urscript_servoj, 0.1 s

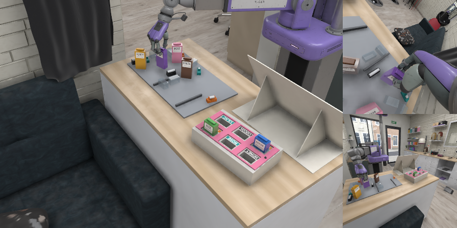R joints 28 91 112 20 -70 -46, 649 -248 1004, -14 -3 -99, 96 23 -14, 21, tips 15 29 122, 24 64 123, 6 64 123, -8 28 66, -17 31 58. Torso joints 709. Base. Camera 1453 959 1869, -44 -61 -65, -82 58 1
servoj([0.4950, 1.5869, 0.112, 0.3516, -1.2159, -0.7947])
rq_move(199)
set_thumb([0.015, 0.029, 0.122])
set_index([0.024, 0.064, 0.123])
set_middle([0.006, 0.064, 0.123])
set_ring([-0.008, 0.028, 0.066])
set_little([-0.017, 0.031, 0.058])
set_torso([0.709])
set_base([0.000, 0.000, 0.0000])

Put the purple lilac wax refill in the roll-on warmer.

servoj([0.4424, 1.6509, 0.101, 0.3201, -1.2534, -0.7104])
rq_move(239)
set_thumb([0.016, 0.044, 0.117])
set_index([0.022, 0.056, 0.121])
set_middle([0.005, 0.056, 0.120])
set_ring([-0.008, 0.029, 0.064])
set_little([-0.016, 0.031, 0.058])
set_base([0.000, 0.000, 0.0004])
